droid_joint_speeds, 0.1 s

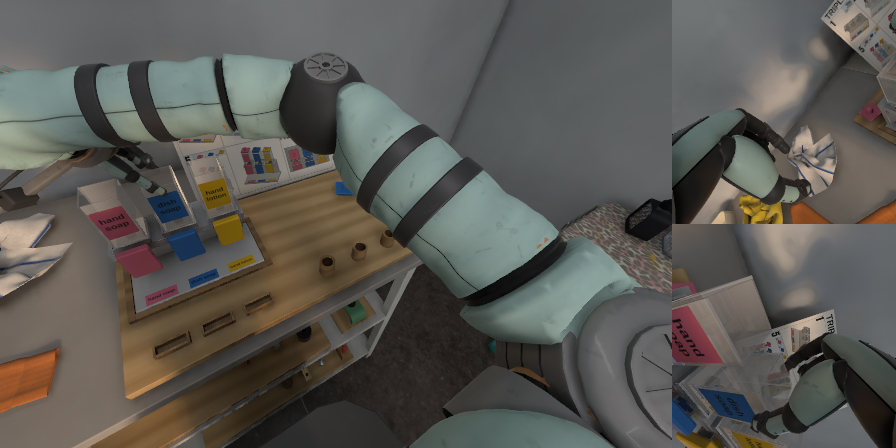R joints 111 18 -82 69 103 -121 102, 573 15 1076, 0 -47 -88, 100 0 0, 37, tips 13 5 104, 13 71 106, 5 38 53. L joints 124 90 -93 101 122 -82 56, 518 309 1206, -1 0 -100, -99 12 1, 22, tips 13 -15 105, 13 -63 105, 5 -36 63. Torso joints 244. Base. Head -31 41. Camera 130 -41 1369, 55 -39 -74, -51 -86 7

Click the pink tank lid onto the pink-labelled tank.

[0.12, 0.12, 0.05, 0.05, 0.16, -0.10, -0.03, 0.47, 0.000, 0.011, 0.000, 0.000, 0.000, 0.000, 0.000, 0.000, 0.000, -0.51, -0.32, 0.09, -0.08, -0.21, 0.70, -0.68, 0.76, -0.010, 0.022, 0.009, -0.009, -0.032, 0.009, 0.000, -0.010, 0.010, 0.000, 0.000, 0.000, 0.00, 0.00, 0.00]
